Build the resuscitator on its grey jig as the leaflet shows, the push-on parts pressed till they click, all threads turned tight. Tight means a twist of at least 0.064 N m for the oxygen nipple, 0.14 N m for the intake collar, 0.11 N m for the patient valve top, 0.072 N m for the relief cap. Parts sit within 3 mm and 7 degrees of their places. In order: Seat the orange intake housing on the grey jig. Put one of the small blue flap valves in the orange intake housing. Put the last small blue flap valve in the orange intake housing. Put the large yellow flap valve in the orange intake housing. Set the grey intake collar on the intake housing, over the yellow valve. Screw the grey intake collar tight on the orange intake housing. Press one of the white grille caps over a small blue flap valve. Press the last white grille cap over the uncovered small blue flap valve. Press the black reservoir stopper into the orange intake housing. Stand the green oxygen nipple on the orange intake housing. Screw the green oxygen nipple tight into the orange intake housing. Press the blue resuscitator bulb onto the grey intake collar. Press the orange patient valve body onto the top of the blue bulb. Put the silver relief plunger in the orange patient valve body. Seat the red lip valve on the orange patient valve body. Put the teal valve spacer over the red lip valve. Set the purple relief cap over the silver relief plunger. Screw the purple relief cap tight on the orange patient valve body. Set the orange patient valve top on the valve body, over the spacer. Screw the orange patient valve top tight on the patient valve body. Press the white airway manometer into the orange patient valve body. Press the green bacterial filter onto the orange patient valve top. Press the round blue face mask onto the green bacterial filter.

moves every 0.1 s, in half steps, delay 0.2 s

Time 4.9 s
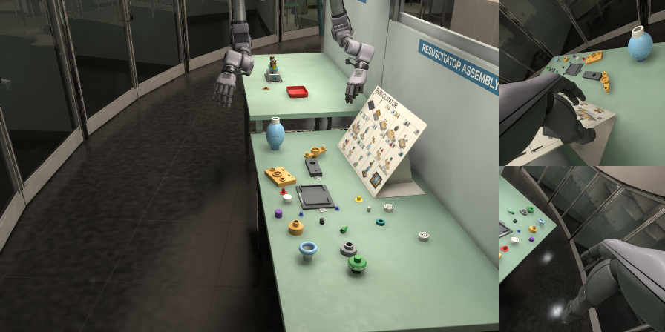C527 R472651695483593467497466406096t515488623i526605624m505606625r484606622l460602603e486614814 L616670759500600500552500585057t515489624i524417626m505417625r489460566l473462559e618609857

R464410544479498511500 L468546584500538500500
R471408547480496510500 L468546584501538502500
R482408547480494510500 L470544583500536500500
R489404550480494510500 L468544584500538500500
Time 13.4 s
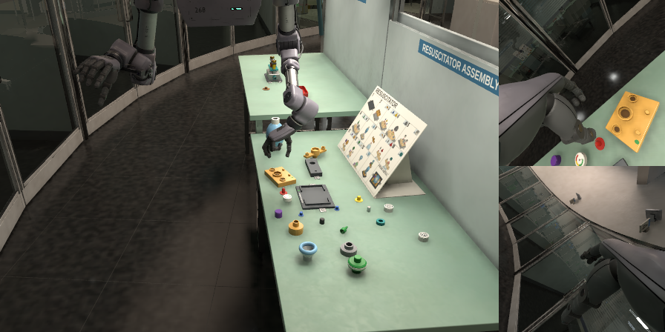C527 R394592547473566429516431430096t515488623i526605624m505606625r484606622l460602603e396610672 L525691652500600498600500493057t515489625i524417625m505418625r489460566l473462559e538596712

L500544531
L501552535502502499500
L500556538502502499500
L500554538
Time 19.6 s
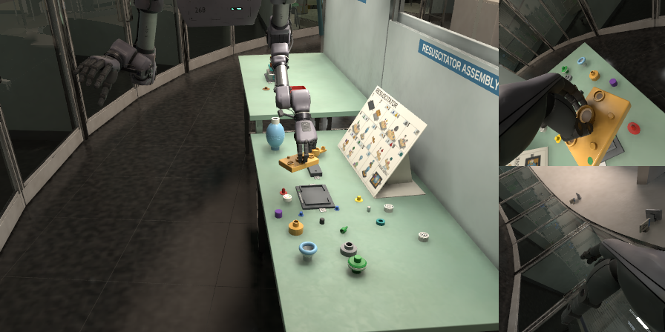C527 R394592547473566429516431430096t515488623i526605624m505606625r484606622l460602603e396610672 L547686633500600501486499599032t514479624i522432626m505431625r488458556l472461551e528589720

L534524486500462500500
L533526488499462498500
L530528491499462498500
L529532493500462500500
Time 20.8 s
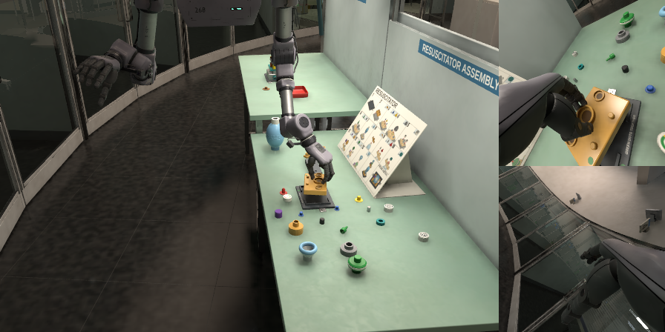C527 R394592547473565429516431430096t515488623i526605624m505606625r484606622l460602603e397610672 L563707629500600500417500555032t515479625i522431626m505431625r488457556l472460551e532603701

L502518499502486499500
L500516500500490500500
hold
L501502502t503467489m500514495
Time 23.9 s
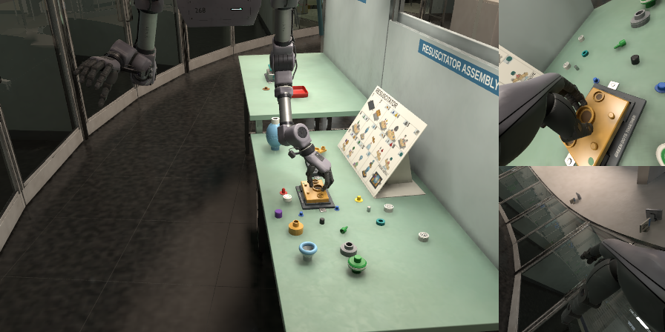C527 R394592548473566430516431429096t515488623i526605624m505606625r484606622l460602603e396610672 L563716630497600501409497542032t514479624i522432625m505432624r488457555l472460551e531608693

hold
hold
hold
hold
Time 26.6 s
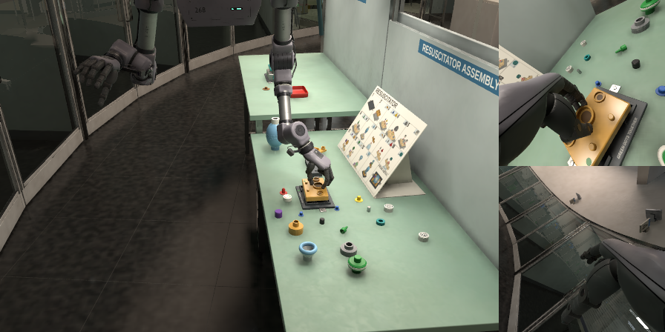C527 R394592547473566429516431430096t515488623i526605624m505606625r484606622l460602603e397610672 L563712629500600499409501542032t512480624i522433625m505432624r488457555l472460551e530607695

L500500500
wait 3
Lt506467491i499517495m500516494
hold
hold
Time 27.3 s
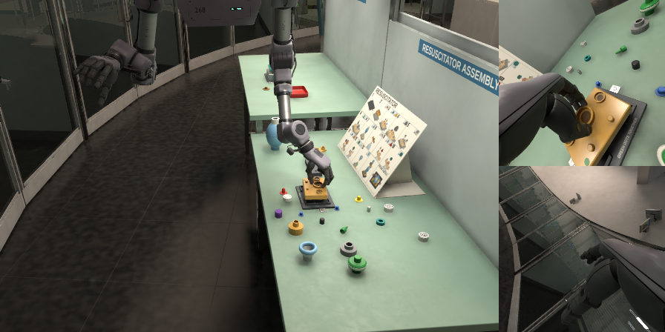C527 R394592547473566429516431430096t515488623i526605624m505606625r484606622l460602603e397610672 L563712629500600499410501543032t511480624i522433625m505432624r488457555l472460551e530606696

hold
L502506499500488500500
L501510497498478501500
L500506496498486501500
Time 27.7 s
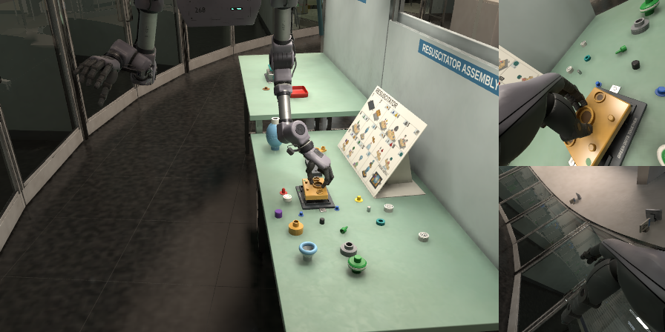C527 R394592547473566429516431430096t515488623i526605624m505606625r484606622l460602603e397610672 L563712630500600499409501541033t512480625i522433625m505432624r488457555l472460551e530606696

hold
hold
L500500500
hold
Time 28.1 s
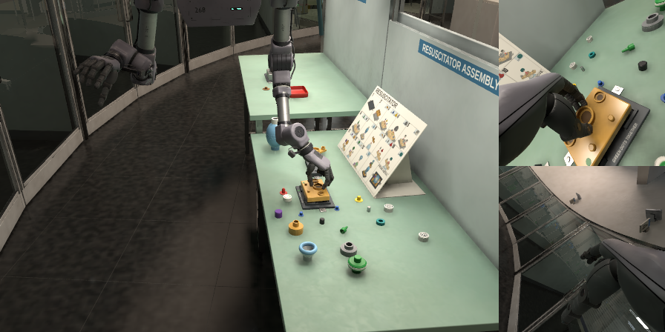C527 R394592547473566429516431430096t515488623i526605624m505606625r484606622l460602603e397610672 L563713629500600499406500533033t512480625i522433625m505432624r488457555l472460551e529607693

hold
Lt506466490
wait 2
L501502502500502500500
L503506501498504501500
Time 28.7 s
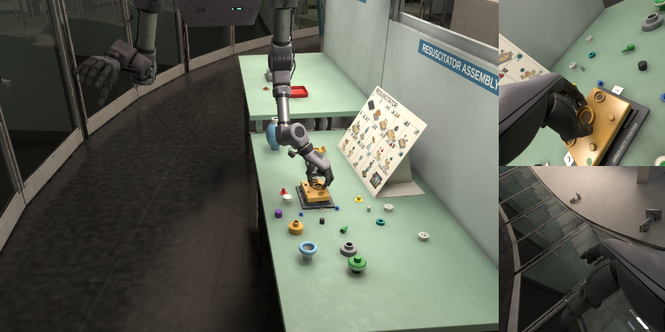C527 R394592547473566429516431430096t515488623i526605624m505606625r484606622l460602603e397610672 L563713629500600499406501533033t513480625i522433625m505432624r488457555l472460551e529607693

L503506501
L500506500
L500506500
L500506500
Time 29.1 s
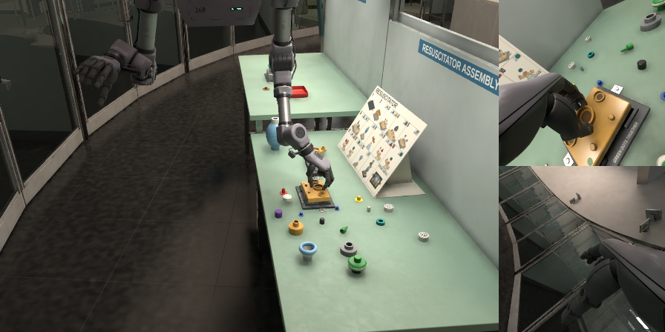C527 R394592547473566429516431430096t515488623i526605624m505606625r484606622l460602603e397610672 L564714629500600498406500535033t514480625i522433625m505432624r488457555l472460551e530607693

hold
hold
L500502500
L499500498
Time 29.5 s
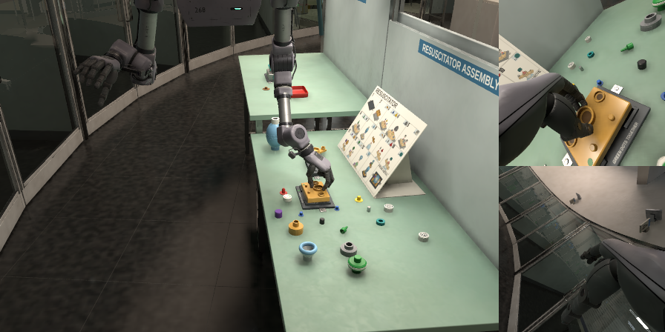C527 R394592547473566429516431430096t515488623i526605624m505606625r484606622l460602603e397610672 L564715629500600497406501535033t513480625i522433625m505433624r488457555l472460551e530608693

hold
L500500500
L501500502
hold
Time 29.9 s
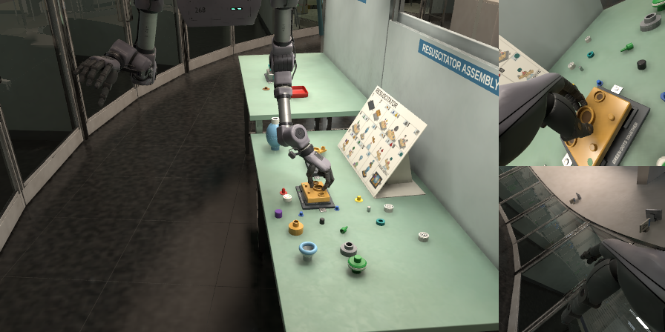C527 R394592547473566429516431430096t515488623i526605624m505606625r484606622l460602603e397610672 L564715629500600498406501535033t514480625i522433625m505432624r488457555l472460551e530608692

L499502503
hold
L497502502
hold
L497502499
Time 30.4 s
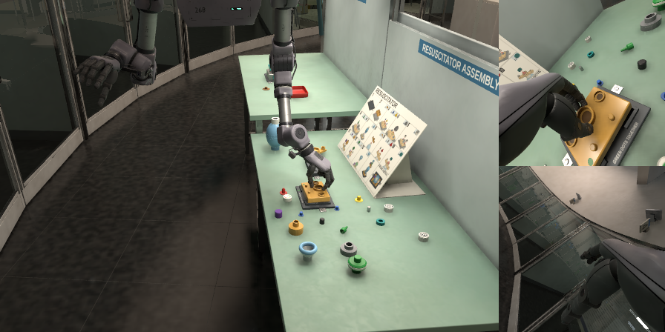C527 R394592547473565429516431430096t515488623i526605624m505606625r484606622l460602603e397610672 L564715629500600497406501535033t514480625i522433625m505432625r488457555l472460551e530608693

hold
L499502498
hold
L500504500
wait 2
L498500501
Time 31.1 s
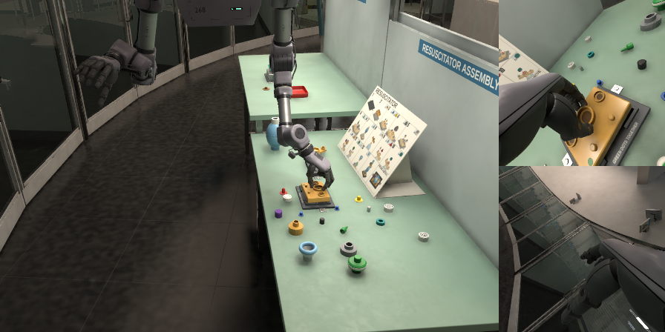C527 R394592547473566429516431430096t515488623i526605624m505606625r484606622l460602603e397610672 L564715629500600497406501535032t514480625i522433625m505432625r488457555l472460551e530608693

L498494501
L500490500
L499488498
L501492497t504466489
hold
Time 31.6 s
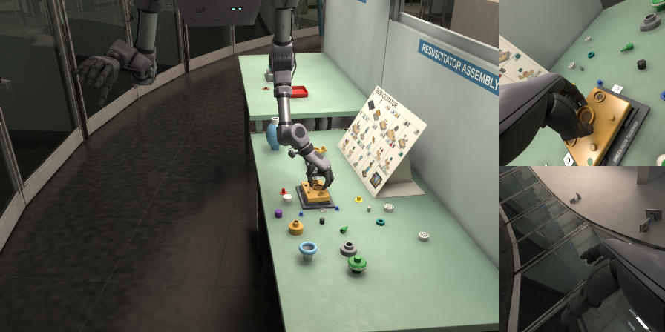C527 R394592547473566429516431430096t515488623i526605624m505606625r484606622l460602603e397610672 L564714629500600498406500535033t514480625i522433625m505432625r488457555l472460551e530607694

hold
hold
hold
hold
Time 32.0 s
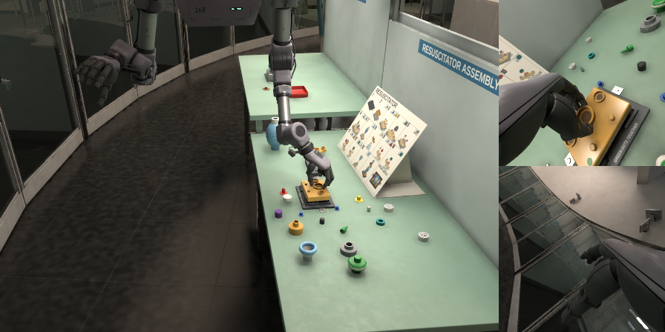C527 R394592547473566429516431430096t515488623i526605624m505606625r484606622l460602603e397610672 L564713629500600498406500535032t513480625i522433625m505432625r488457555l472460551e530607694

hold
L500504500498504501500
L498508501499506503500
L499508503501504502500
L500508500500502500500
L502506499
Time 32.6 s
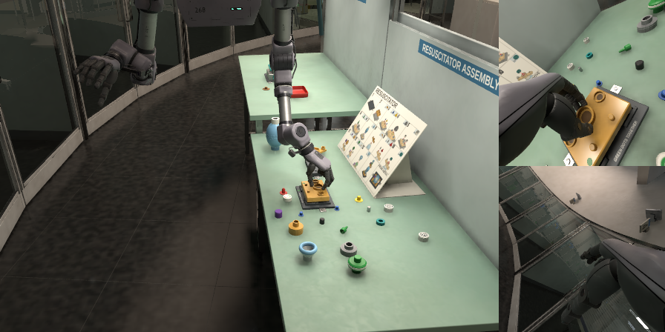C527 R394592547473566429516431430096t515488623i526605624m505606625r484606622l460602603e397610672 L564714629498600498407499537032t513480625i522433625m505432625r488457555l472460551e530607694

L502506499
hold
hold
hold
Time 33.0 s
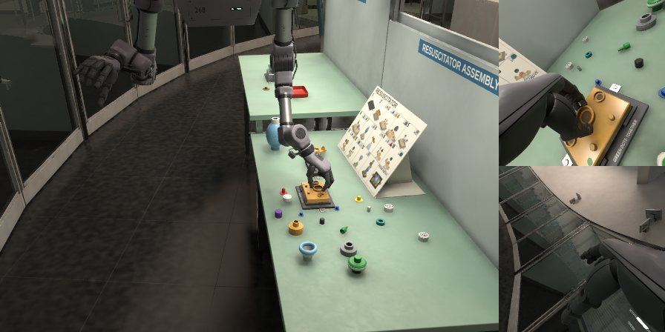C527 R394592547473566429516431430096t515488623i526605624m505606625r484606622l460602603e397610672 L564716629499600497407500538032t514480625i522433625m505432625r488457555l472460551e531608693

L500506500t505461486i498520493m500518492
L500512500t505459485i498521493
L500512500t505459484m500519491
L500516500
L498522501t506458483i498520493m500517493
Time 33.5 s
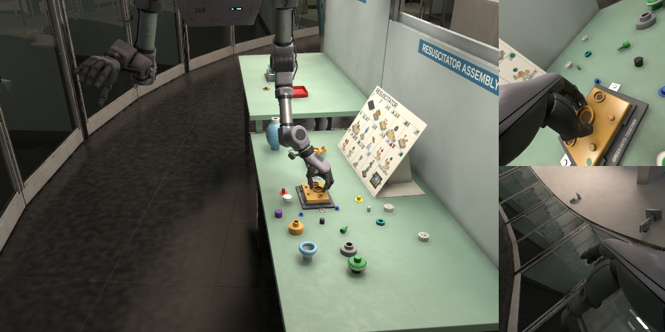C527 R394592547473566429516431430096t515488623i526605624m505606625r484606622l460602603e397610672 L564717629499600497407500538032t513480625i522433625m505432624r488457555l472460551e531608692

L498526501
L498530501
L497536502
hold
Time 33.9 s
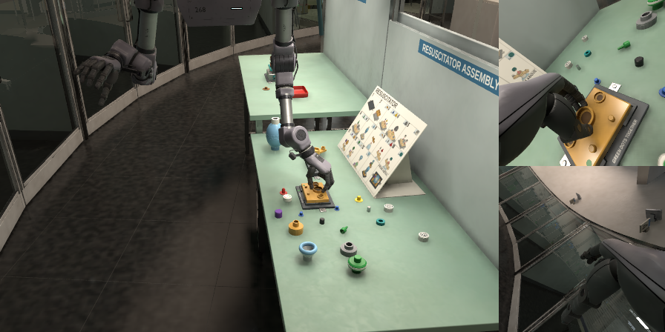C527 R395592547473566429516431430096t515488623i526605624m505606625r484606622l460602603e397609672 L564717629498600497407499538032t513482624i522435625m505434624r488457555l472460551e531608691

L494500499500500500500
L494500499500500500500
L498504497t506458485m500517493
hold
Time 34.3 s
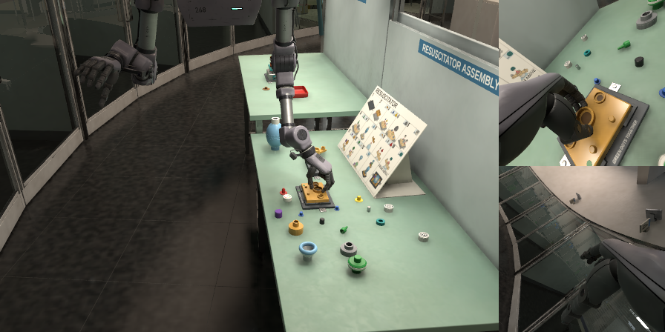C527 R394593547473566429516431430096t515488623i526605624m505606625r484606622l460602603e397610672 L564717629496600497407498537032t513481624i522434625m505433624r488457555l472460551e532608692

hold
hold
L499500498
hold
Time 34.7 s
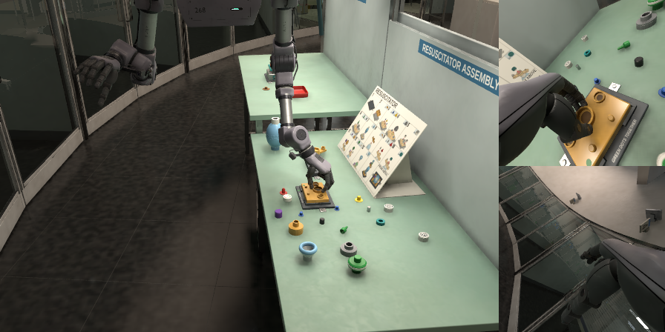C527 R394592548473566429516431430096t515488623i526605624m505606625r484606622l460602603e397610672 L564717629497600497407499538032t513481624i522434625m505433624r488457555l472460551e531608692

L499500498
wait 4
L499502498501500497500
L498500501
L500498500
R500502500 L500498500i498521492m500518492
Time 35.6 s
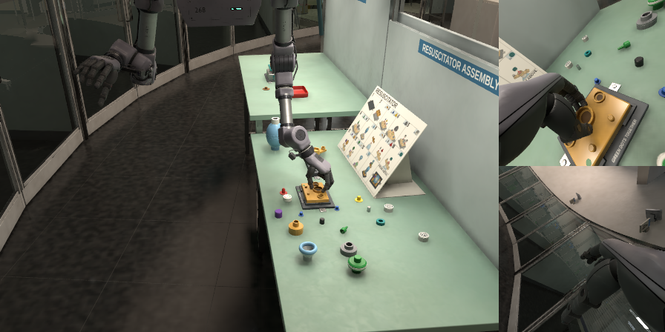C527 R394592547473566429516431430096t515488623i526605624m505606625r484606622l460602603e397610672 L564717629499600497407500537032t513480624i522434625m505433624r488457555l472460551e531608692

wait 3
L500496500
hold
hold
Lt504469491i499516495m500514494
Lt501489498i500506498m500505498
Lt500501500i500499500m500499500
hold
hold
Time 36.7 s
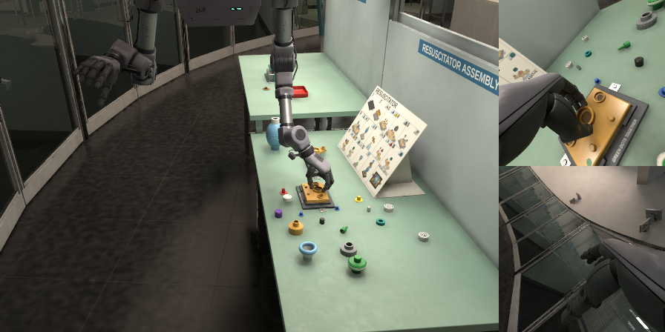C527 R394592547473566429516431430096t515488623i526605624m505606625r484606622l460602603e397610672 L564717629499600497407500538034t513481624i522433625m505432625r488457555l472460551e531608692

Lt500500499i500499500m500499500
Lt500502500i500497500m500497500
Lt501504500i501492500m500493500r500501503l500501502
Lt502504500i501491500m500492500r500503506l500501504
Lt502502500r500502507l500501504
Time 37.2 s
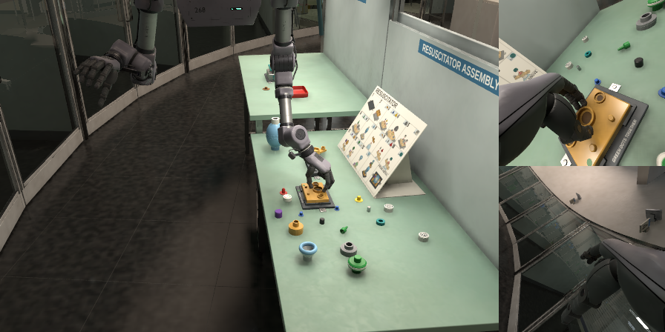C527 R394592547473566429516431430096t515488623i526605624m505606625r484606622l460602603e397610672 L564716629499600497407500538040t513484624i523430625m505429625r488457555l472460551e531608692

Lt501500500r500502506l500501505
Lt500499500r500501505
Lt500498500l500501503
L500496500r500500502l500501502
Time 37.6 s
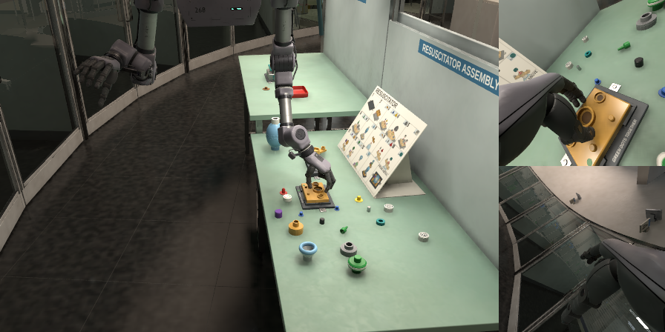C527 R394592547473566429516431430096t515488623i526605624m505606625r484606622l460602603e397610672 L564716629499600497407500538050t515486624i523422625m505422625r489460563l473461557e531608692

L500492500
L500482500500504500500
L499472498500508500500
L500472500502516499500
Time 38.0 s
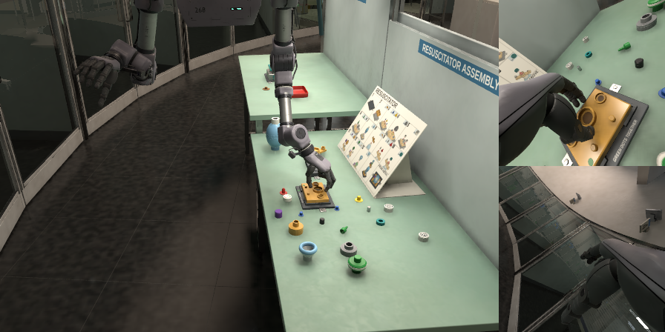C527 R394592547473566429516431430096t515488623i526605624m505606625r484606622l460602603e397610672 L564715629498600497407500538048t515485624i523422625m505421625r489460566l473462559e531608693

L500476500502524499500
L501476497500530500500
L502472496500534500500
L504474495500534500500
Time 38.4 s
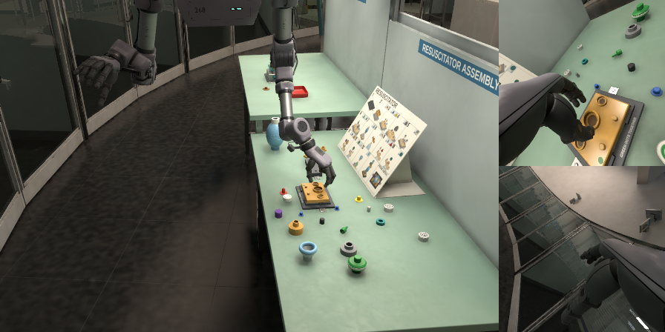C527 R394592547473566429516431430096t515488623i526605624m505606625r484606622l460602603e397610672 L563709629499600498414500551048t515485624i523422625m505421625r489460566l473462559e532605698

L503474493500536500500
L505472492500536500500
L506474491500536500500
L507476488500536500500
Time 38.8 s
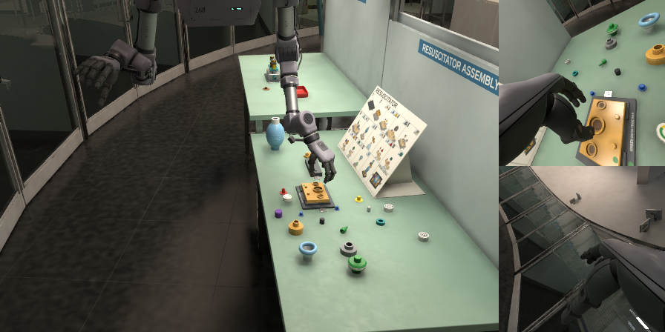C527 R394592547473566429516431430096t515488623i526605624m505606625r484606622l460602603e397610672 L564703628498600499431500572048t515485624i523422625m505421625r489460566l473462559e536601704

L507476488500536500500
L509478487500536500500
L510480482500536500500
L512482478500536500500
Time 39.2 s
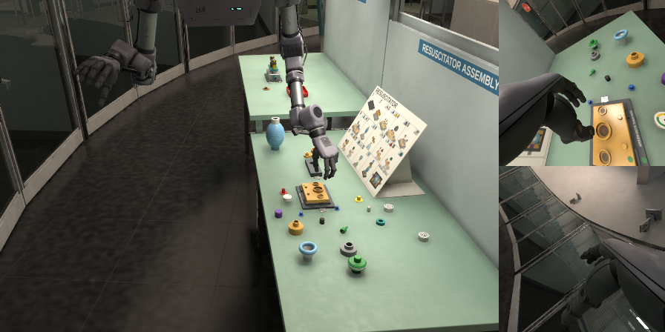C527 R394592547473566429516431430096t515488623i526605624m505606625r484606622l460602603e397610672 L566698626498600500453499588048t515485624i523422625m505421625r489460566l473462559e541598707

L510484479502536499500
L512486481501536497500
L512488478500536500500
L513492475500538500500
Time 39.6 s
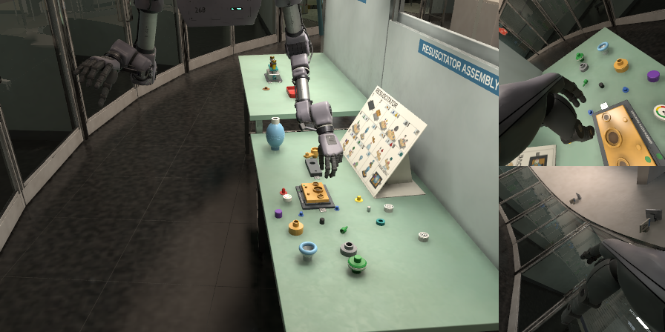C527 R394592547473566429516431430096t515488623i526605624m505606625r484606622l460602603e397610672 L568694621499600500478500598048t515485624i523422625m505421625r489460566l473462559e547597707

L513494475502536499500
L512494478502536499500
L514496477500536500500
L515498476500536500500
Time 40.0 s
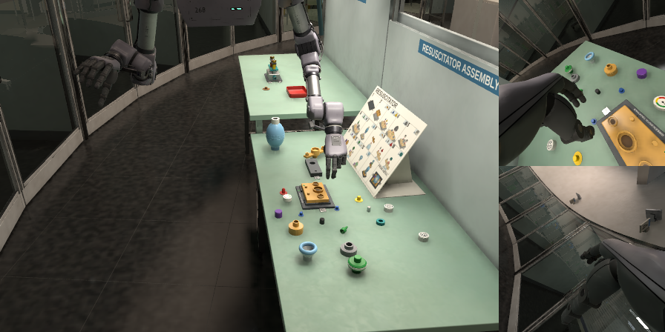C527 R394592547473566429516431430096t515488623i526605624m505606625r484606622l460602603e397610672 L571692616499600501506499600048t515485624i523422625m505421625r489460566l473462559e557596704

L514500477500536500500
L513502475500536500500
L511504476501536502500
L512506478501534502500
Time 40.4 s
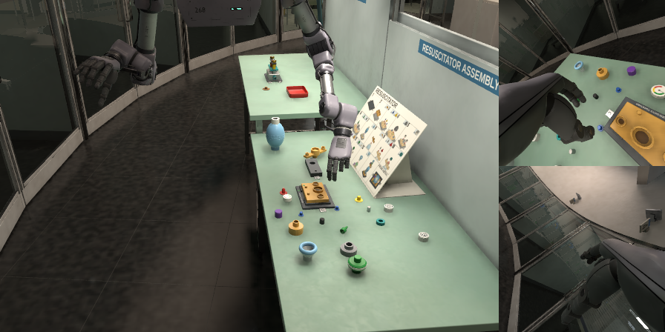C527 R394592547473566429516431430096t515488623i526605624m505606625r484606622l460602603e397610672 L574692611500600500533500594048t515485624i523422625m505421625r489460566l473462559e568595697

L512508481500532500500
L509510485500528500500
L506510487500524500500
L505512492500518500500
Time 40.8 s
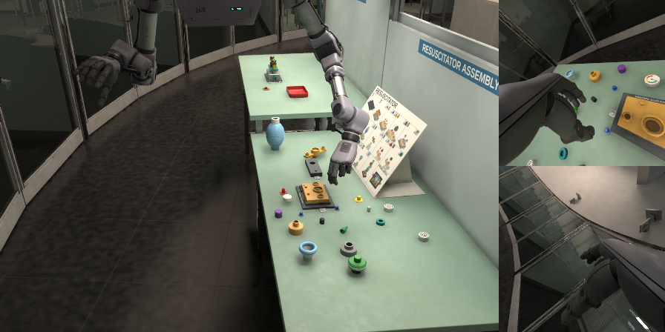C527 R394592547473565429516431430096t515488623i526605624m505606625r484606622l460602603e397610672 L576694606500600500556500583048t515485624i523422625m505421625r489460566l473462559e574596688

L502510496500514500500
L500506500
hold
hold
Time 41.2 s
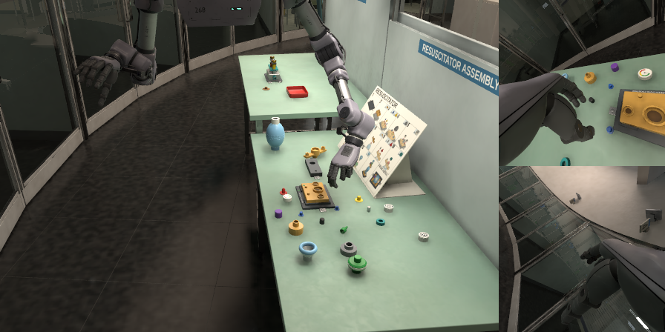C527 R394592547473566429516431430096t515488623i526605624m505606625r484606622l460602603e397610672 L577696604500600500567500575048t515485624i523422625m505421625r489460566l473462559e575598682

hold
L500502500
R500510500e501508502 L500510500e499508498
R500526500e501524502 L500524500e499524498
R500540500e501536502 L500538500e499538498
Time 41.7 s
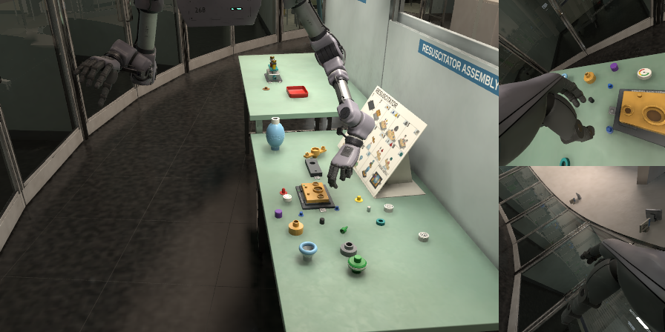C527 R394592547473565429516431430096t515488623i526605624m505606625r484606622l460602603e397610672 L577696604500600500566500575048t515485624i523422625m505421625r489460566l473462559e575598681

R500548500e500540504 L500548500e497546495
R500548500e500540504 L500550500e497546495
R500544500e501540502 L500544500e498544497
R500538500e500540500 L500538500e501540502
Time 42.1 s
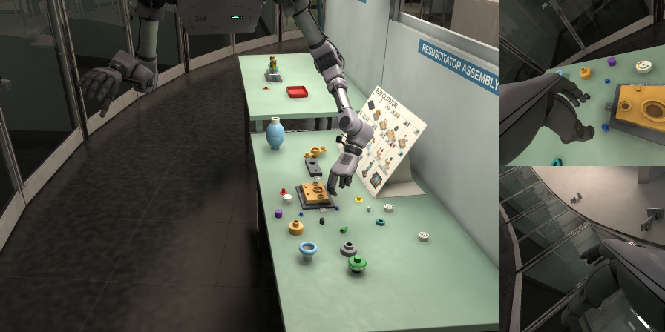C527 R394602547473566429516431430096t515488623i526605624m505606625r484606622l460602603e397616673 L577705604500600500566500575048t515485624i523422625m505421625r489460566l473462559e574606681

R500534500e498540497 L500534500e503538505
R500522500e496538493 L500522500e507530507
hold
hold
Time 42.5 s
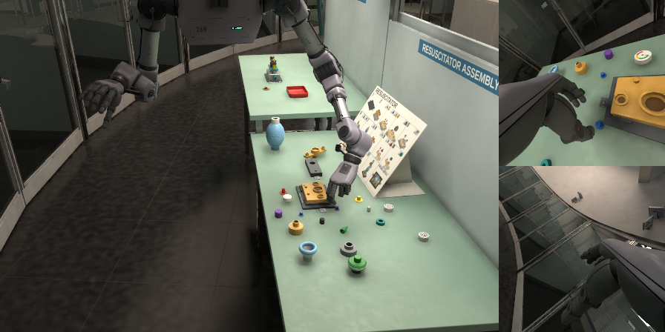C527 R394610547473566429516431430096t515488623i526605624m505606625r484606622l460602603e397625673 L577714604500600500566500575048t515485624i523422625m505421625r489460566l473462559e574615681

hold
hold
hold
L507510503
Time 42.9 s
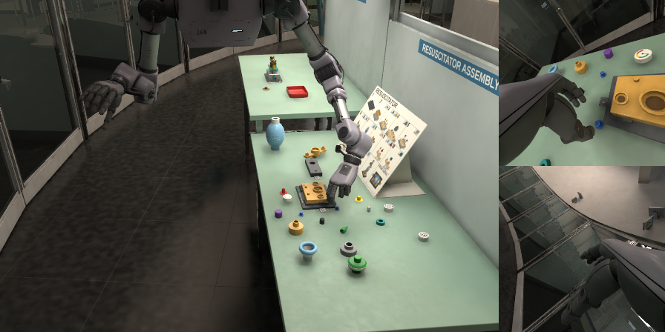C527 R394610547473565429516431430096t515488623i526605624m505606625r484606622l460602603e397628672 L577714604500600500566500575048t515485624i523422625m505421625r489460566l473462559e575616681

L513520506500498500500
L515518505
L511514502500498500500
hold
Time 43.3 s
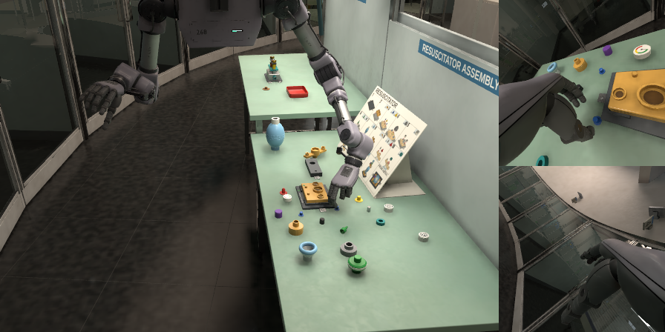C527 R394610547473566429516431430096t515488623i526605624m505606625r484606622l460602603e397628672 L579717605500600500566500575048t515485624i523422625m505421625r489460566l473462559e575617680

L501502502
hold
hold
hold
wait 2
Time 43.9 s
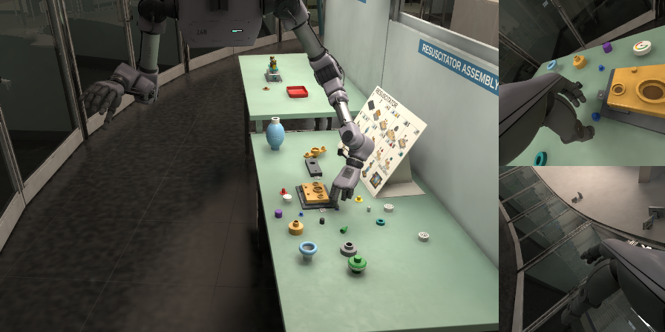C527 R394610547473566429516431430096t515488623i526605624m505606625r484606622l460602603e397628672 L580718606500600500565500576048t515485624i523422625m505421625r489460566l473462559e575617679

L500502500t500497500i500504500m500503500
L500504500t500495500i500505500m500505500
L498506501i500505500
L498506501t500496500i499505500m500504500
Lt500497500i499505500m500504500
L500504500t500497500i499506500m500504500
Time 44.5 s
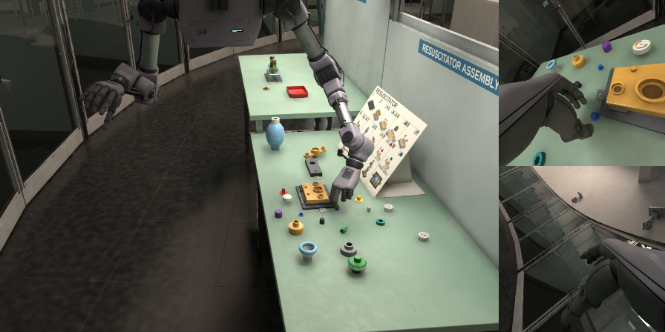C527 R394610547473566429516431430096t515488623i526605624m505606625r484606622l460602603e397628672 L580719606500600500565500576039t515480624i523426625m505426625r489460566l473462559e574618679

L498512504t500497500i499506499m500504500
L494520506t500497500i499506499m500504500
L495520503t500496500i500505500m500504500
L497516502m500504500
